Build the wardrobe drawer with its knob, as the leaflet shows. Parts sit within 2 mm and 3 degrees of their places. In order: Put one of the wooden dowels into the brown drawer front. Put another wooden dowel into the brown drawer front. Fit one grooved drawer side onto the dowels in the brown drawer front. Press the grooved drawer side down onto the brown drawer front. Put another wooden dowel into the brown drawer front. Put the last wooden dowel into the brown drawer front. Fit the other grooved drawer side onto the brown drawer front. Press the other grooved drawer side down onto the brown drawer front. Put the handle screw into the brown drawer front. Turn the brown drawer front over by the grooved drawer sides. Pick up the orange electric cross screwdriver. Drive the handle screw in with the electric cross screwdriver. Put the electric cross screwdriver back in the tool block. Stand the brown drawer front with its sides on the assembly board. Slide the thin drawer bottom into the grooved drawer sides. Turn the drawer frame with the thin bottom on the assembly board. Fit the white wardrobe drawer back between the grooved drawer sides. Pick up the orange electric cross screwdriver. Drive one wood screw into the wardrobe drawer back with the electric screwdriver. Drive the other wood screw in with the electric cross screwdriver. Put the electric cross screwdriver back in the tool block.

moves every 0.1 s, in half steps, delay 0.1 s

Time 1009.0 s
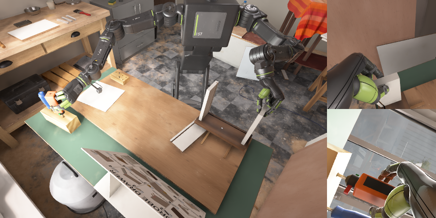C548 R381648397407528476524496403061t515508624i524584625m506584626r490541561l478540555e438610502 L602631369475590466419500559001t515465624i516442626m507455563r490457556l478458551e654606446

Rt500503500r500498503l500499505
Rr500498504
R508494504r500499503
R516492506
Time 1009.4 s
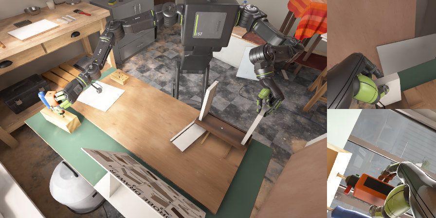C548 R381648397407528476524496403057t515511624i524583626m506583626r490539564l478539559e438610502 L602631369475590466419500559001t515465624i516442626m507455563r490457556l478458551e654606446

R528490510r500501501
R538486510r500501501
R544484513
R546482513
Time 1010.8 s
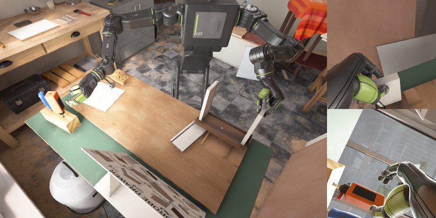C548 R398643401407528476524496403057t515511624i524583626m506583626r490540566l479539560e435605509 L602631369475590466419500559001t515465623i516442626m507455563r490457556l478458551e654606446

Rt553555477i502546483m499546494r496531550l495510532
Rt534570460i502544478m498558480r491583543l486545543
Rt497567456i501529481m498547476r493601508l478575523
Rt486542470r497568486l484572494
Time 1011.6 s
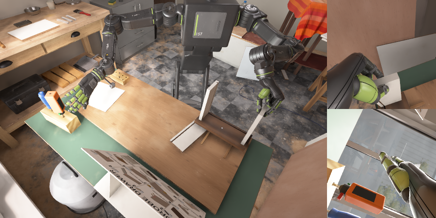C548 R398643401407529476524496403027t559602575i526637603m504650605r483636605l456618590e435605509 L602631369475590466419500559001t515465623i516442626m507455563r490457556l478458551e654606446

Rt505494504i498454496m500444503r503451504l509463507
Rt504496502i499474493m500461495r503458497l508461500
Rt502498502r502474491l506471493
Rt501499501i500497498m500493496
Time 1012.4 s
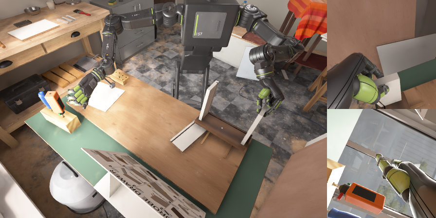C548 R398643401407528476524496403000t564596580i523581605m504584611r487578606l468569591e435605509 L602631369475590466419500559001t515465624i516442626m507455563r490457556l478458551e654606446

R510508512486514496500
R512512516480520494500
R514514518478522494500
R514516520478522494500
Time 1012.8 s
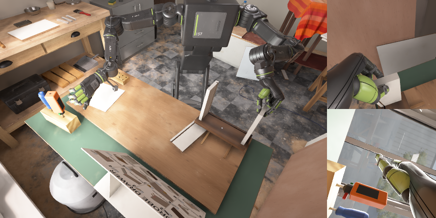C548 R400645404406530483513485402000t564596580i523581605m504584611r487578606l468569591e436607508 L602631369475590466419500559001t515465624i516442626m507455563r490457556l478458551e654606446

R512514520476524492500
R514514520476524492500e508520480
R514516520478524494500e508516480
R512514520476524494500
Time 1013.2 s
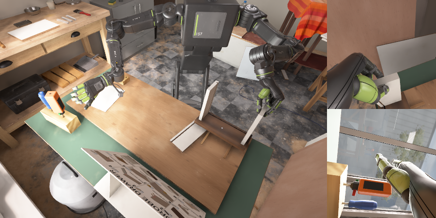C548 R402649409406534494494468405000t564596580i523581605m504584611r487578606l468569591e437611506 L602631369475590466419500559001t515465624i516442626m507455563r490457556l478458551e654606446

R512514520476524494500
R514514520478524492500
R512516520478524492500
R512514520478522492500
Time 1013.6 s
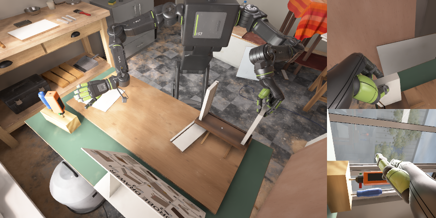C548 R405654413408539505475453415000t564596580i523581605m504584611r487578606l468569591e439615502 L602631369475590466419500559001t515465624i516442626m507455563r490457556l478458551e654606446

R512514520478522494500
R510514522476524494500
R508514524476524492500
R502514528478524492500
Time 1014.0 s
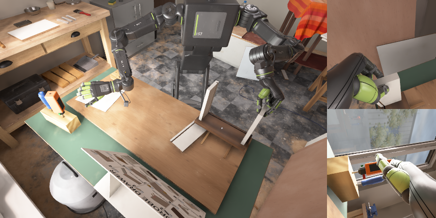C548 R407658418412547513458441431000t564596580i523581605m504584611r487578606l468569591e442620499 L602631369475590466419500559001t515465624i516442626m507455563r490457556l478458551e654606446

R492514538478524492500
R483514546476524492500
R479514550476524494500
R479514550478524494500
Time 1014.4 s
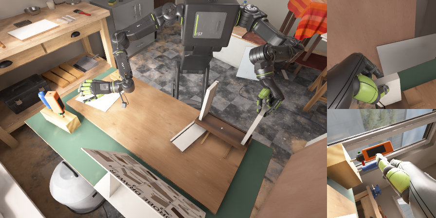C548 R404663427420556520442433454000t564596580i523581605m504584611r487578606l468569591e442623500 L602631369475590466419500559001t515465624i516442626m507455563r490457556l478458551e654606446

R477512550478524492500
R477514552478524492500
R477514554476522492500
R477514552476522492500
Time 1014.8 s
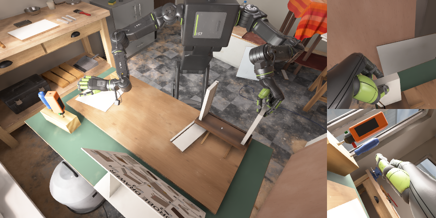C548 R399667438428565524431431477000t564596580i523581605m504584611r487578606l468569591e441623504 L602631369475590466419500559001t515465624i516442626m507455563r490457556l478458551e654606446

R477514552478524492500
R479514552478524492500
R479514552476524492500
R477512554476524492500e490480516
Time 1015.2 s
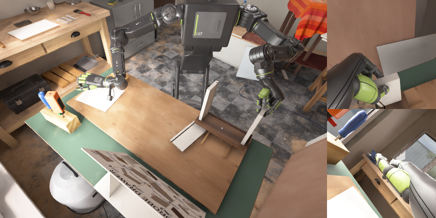C548 R395671448435572524425433499000t564596580i523581605m504584611r487578606l468569591e440622508 L602631369475590466419500559001t515465624i516442626m507455563r490457556l478458551e654606446

R477514554478524492500
R477514552478522492500
R481518546480520494500
R486522540484518494500
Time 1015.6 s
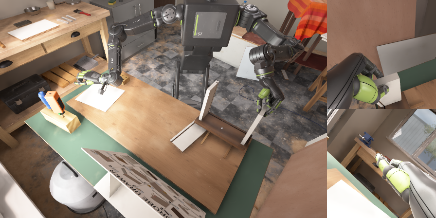C548 R389676460445581521424441527000t564596580i523581605m504584611r487578606l468569591e437617513 L602631369475590466419500559001t515465624i516442626m507455563r490457556l478458551e654606446

R492528526490512496500
R498532512494506498500
R504528506
R504516502
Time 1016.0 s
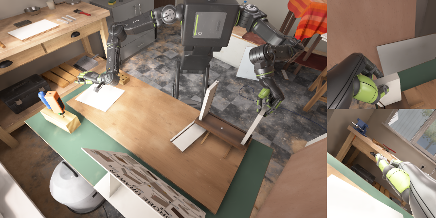C548 R388682465449584519425445537000t564596580i523581605m504584611r487578606l468569591e438618513 L602631369475590466419500559001t515465624i516442626m507455563r490457556l478458551e654606446

hold
Lt508462479
R502496502
hold
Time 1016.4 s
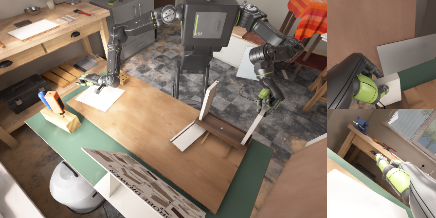C548 R388684465449584519425445537000t564596580i523581605m504584611r487578606l468569591e438620513 L602631369475590466419500559001t515465624i516442626m507455563r490457556l478458551e654606446

hold
hold
hold
R500498502
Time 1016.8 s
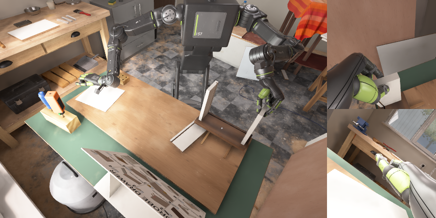C548 R388684465449584519425445537000t564596580i523581605m504584611r487578606l468569591e438620513 L602631369475590466419500559001t516465624i516442626m507455563r490457556l478458551e654606446

hold
hold
hold
R504502500
R504510500
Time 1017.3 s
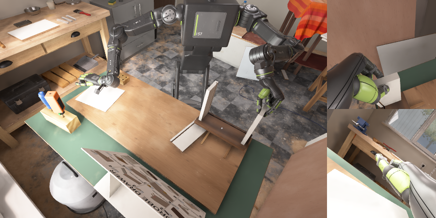C548 R388685465449584519425445537000t564596580i523581605m504584611r487578606l468569591e438620513 L602631369475590466419500559001t516465624i516442626m507455563r490457556l478458551e654606446

R504520500500502498500
R506526500
R508526498
R514522496
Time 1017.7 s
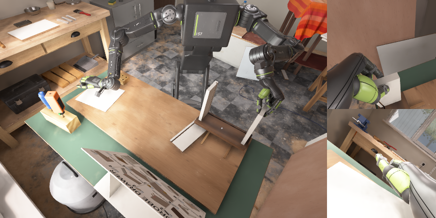C548 R389690464450584520424446537000t564596580i523581605m504584611r487578606l468569591e440624511 L602631369475590466419500559001t516465624i516442626m507455563r490457556l478458551e654606446

R520514488500500500500
R530506482
R538500474
R548500467
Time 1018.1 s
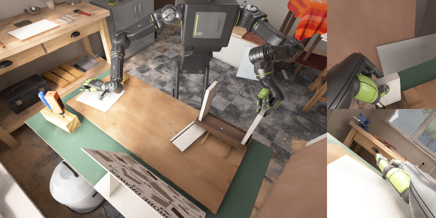C548 R393693462450584520425446538000t564596580i523581605m504587612r487583607l468569591e442628509 L602630369475590466419500559001t516465624i516442626m507455563r490457556l478458551e654606446

R557500459i500499500m501493497r500494499
R554500461m501495499r500494499
R548502465
R546502467r500496499
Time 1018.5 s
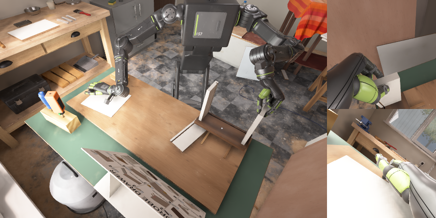C548 R403692453450584520425446537000t564596580i523580605m505585611r487579606l468569591e445632504 L602631369475591466419500559001t516465624i516442626m507455563r490457556l478458551e654606446

R548502467
R548502467
R550502465m500496500e524514464
R550502465
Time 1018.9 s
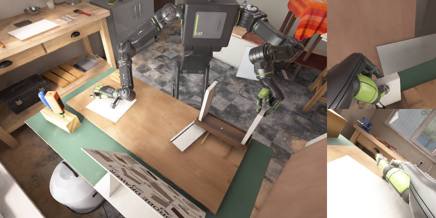C548 R413692446450584520425446537000t564596580i523580605m505585611r486578605l468569591e450637498 L602631369475590466419500559001t516465624i516442626m507455563r490457556l478458551e653606446

R546504467r501498500
R540504473e511486458
R534504476498500498500e501466452
R528502482m500495500r500498500e503470458
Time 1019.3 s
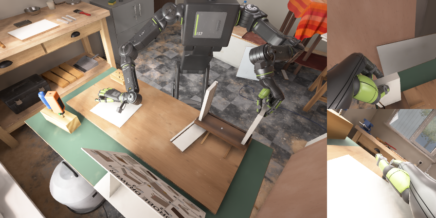C548 R422692439449584520425446537000t564596580i523580605m505585611r487578605l468569591e453637490 L602631369475590466419500559001t516465624i516442626m507455563r490457556l478458551e653606446

R528502482e508478464
R528504482e510482466
R528504484r500498501e512486468
R524502486m500494500e512490474
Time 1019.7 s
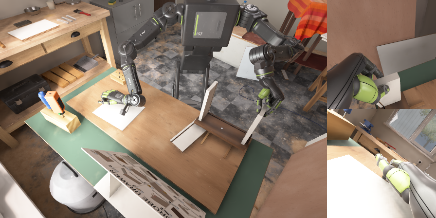C548 R427692435449584520425446537000t564596580i523580605m505585611r487578606l468569591e454631482 L602631369475590466419500559001t516465624i516442626m507455563r490457556l478458551e653606446

R516500492e508492482
R508496498e502490490
R502486500m499495499r500498499e494480492
R496472504e486464494
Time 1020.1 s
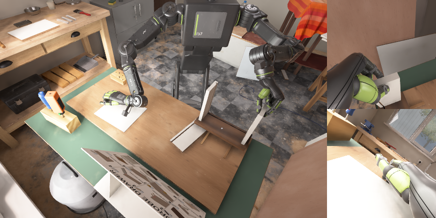C548 R429692433450584520424446537000t564596580i523580605m505581611r487577607l468569591e455628479 L602631369475590466419500559001t516465624i516442626m507455563r490457556l478458551e653606446

R494456506m500502500r500501499e482450492
R496450506m500504500e484442490
R498458504r500502500e490454490
R500470502m500502500e496470492
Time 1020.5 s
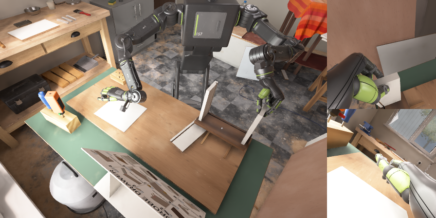C548 R428683434450584520424446537000t564596580i523580605m505582611r487577605l468569591e452618477 L602631369475590466419500559001t516465624i516442626m507455563r490457556l478458551e654606446

R500484502e500484494
hold
Rm500501500
hold
hold
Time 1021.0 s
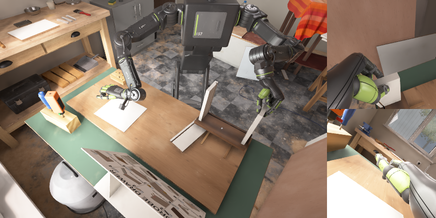C548 R428681434450584520424446537000t564596580i523580605m505584611r487578606l468569591e451614476 L602631369475590466419500559001t516465624i516442626m507455563r490457556l478458551e654606446

R500496490500496500500
R496494476500490500500
R491494456500480500500
R487494438500472500500
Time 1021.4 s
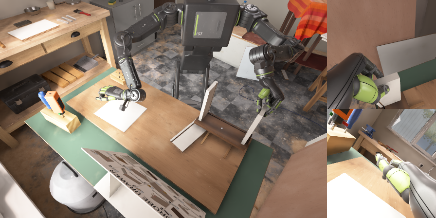C548 R427680430449584517422446533000t564596580i523580605m505584611r487578606l468569591e451614476 L602631369475590466419500559001t516465624i516442626m507455563r490457556l478458551e654606446

R487492428498468502500
R487492426498466502500
R489492434500466500500
R493492444500466500500e504490490
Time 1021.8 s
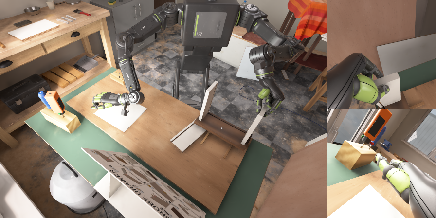C548 R423680413446584505417446514000t564596580i523580605m505584611r487578606l468569591e454613472 L602631369475590466419500559001t516465624i516442626m507455563r490457556l478458551e654606446

R499494456498466502500e498486498
R502492466498466500500
R504492474498466500500
R506494474498464500500
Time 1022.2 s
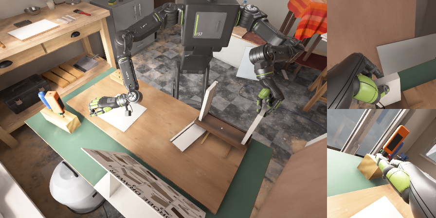C548 R423679403447584491416446492000t564596580i523580605m505584611r487578606l468569591e453611472 L602631369475590466419500559001t516465624i516442626m507455563r490457556l478458551e654606446

R506496474500466500500
R506494474500466500500 Lt506462479i510543471
R504494474498466502500
R504494476500466502500
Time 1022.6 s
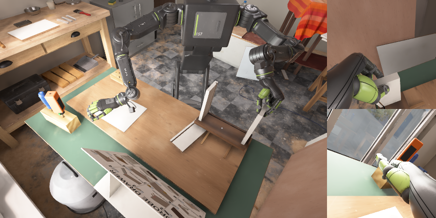C548 R424678396451584477421446471000t564596580i523580605m505584611r487578606l468569591e450609476 L602631369475590466419500559001t516465624i516442626m507455563r490457556l478458551e654606446

R506494478500466500500
R508492482498466500500
R514494494498466500500e484486524
R518494506500468500500
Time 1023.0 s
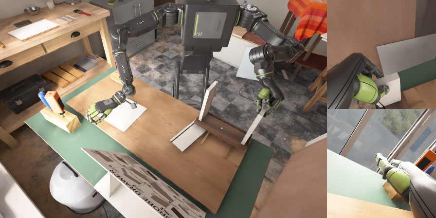C548 R426678391459584463433445450000t564596580i523580605m505584611r487578606l468569591e445606482 L602631369475590466419500559001t516465624i516442626m507455563r490457556l478458551e654606446

R524494516500466500500
R526496522500466500500
R526502524500470500500
R522508520500476498500
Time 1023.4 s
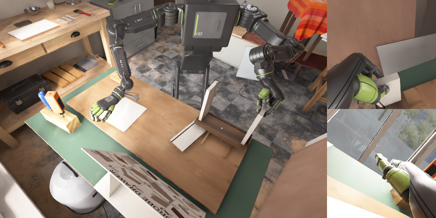C548 R430677394468584455446445436000t564596580i523580605m505584611r487578606l468569591e441605489 L602631369475590466419500559001t516465624i516442626m507455563r490457556l478458551e654606446

R516518514500484498500
R512528510500490500500
R506526506
R502518504
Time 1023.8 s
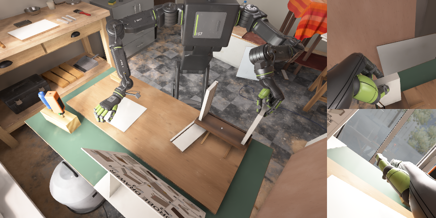C548 R433682396474584452453446430000t564596580i523580605m505584611r487578606l468569591e440606493 L602631369475590466419500559001t515465624i516442626m507455563r490457556l478458551e654606446

R502506502
hold
hold
R502502504
R504508506
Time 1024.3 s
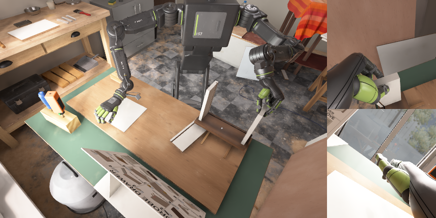C548 R434684396474584452453446430000t564596580i523580605m505584611r487578606l468569591e441607492 L602631369475590466419500559001t515465624i516442626m507455563r490457556l478458551e654606446

R508516508e506506488
R510524510e508508484
R510526512498502498500
R510522514
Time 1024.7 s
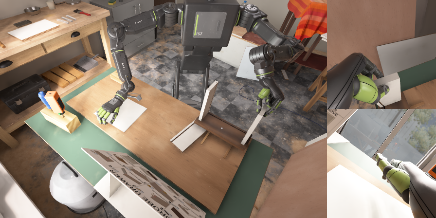C548 R435688398474584452453445430000t564596580i523580605m505584611r487578606l468569591e442608490 L602631369475590466419500559001t515465624i516442626m507455563r490457556l478458551e654606446

R514514520500500500500
R522506526
R528502536
R535502544m500498500
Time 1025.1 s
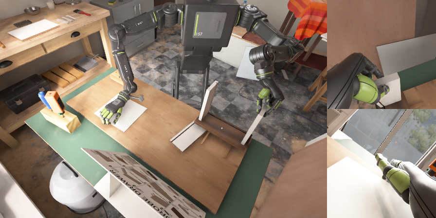C548 R437692401474583452452445431000t564596580i523580605m505586611r487579606l468569591e442610491 L602631369475590466419500559001t515465624i516442626m507455563r490457556l478458551e654606446

R537502546
R537502546m500497500r500498500
R537502546
R537502548m501496500e498498506
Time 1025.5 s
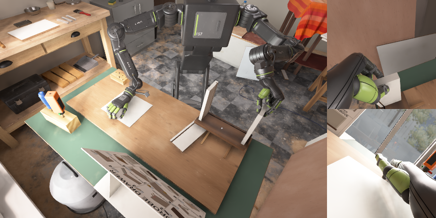C548 R444692411474583452453445431000t564596580i523580605m505586611r487580606l468569591e440610495 L602631369475590466419500559001t515465624i516442626m507455563r490457556l478458551e654606446

R537502548r500497500
R537502546
R539504548m500496500
R539504550r500498499
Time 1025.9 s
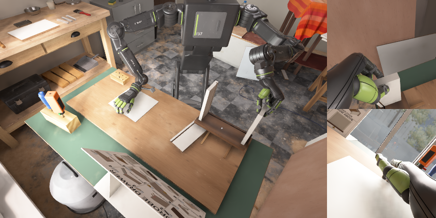C548 R452692420473583451453445431000t564596580i523580605m506585611r487579606l468569591e439610497 L602631369475590466419500559001t515465624i516442626m507455563r490457556l478458551e654606446

R537504550e498512514
R537504548m499496500
R537504548
R537504546
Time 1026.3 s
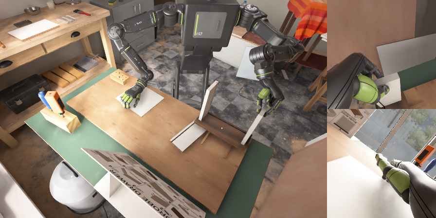C548 R460692430473583451453445431000t564596580i523580605m505585611r487578605l468569591e439612500 L602631369475590466419500559001t515465624i516442626m507455563r490457556l478458551e653606446

R535504544
R531504540
R528504536m500495500r500499500
R524504530
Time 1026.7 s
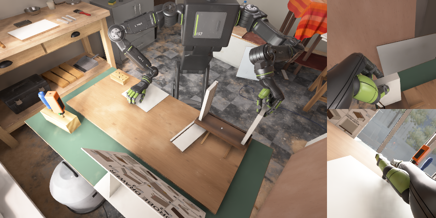C548 R466692439473583452453445431000t564596580i523581605m505585611r487578605l468569591e439614501 L602631369475590466419500559001t515465624i516442626m507455563r490457556l478458551e653606446

R524504528r500500501
R524504528
R524504530m500494499e502514506
R522504528
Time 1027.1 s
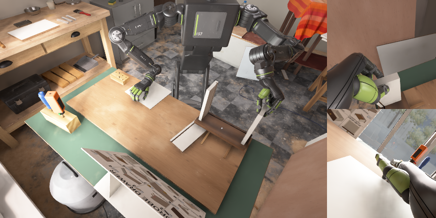C548 R471692445473583452453445431000t564596580i523581605m505585612r487578606l468569591e440617501 L602631369475590466419500559001t515465624i516442626m507455563r490457556l478458551e653606446

R520504526
R516504522
R510502516
R506496508
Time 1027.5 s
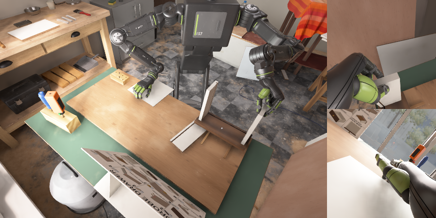C548 R474692449473583452453445431000t564596580i523581605m505584611r487578606l468569591e440619501 L602631369475590466419500559001t515465624i516442626m507455563r490457556l478458551e653606446

R502486502r500499499
R498472496500500498500
R496458494m500502500
R500452498m500504500r500501500
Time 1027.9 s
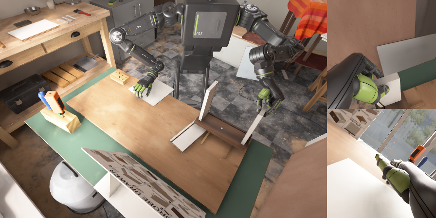C548 R474689449474584452452446431000t564596580i523580605m505579611r487577605l468569591e439617503 L602631369475590466419500559001t515465624i516442626m507455563r490457556l478458551e653606446

R502458500m500504500
R502470500
R500484500
R500494502
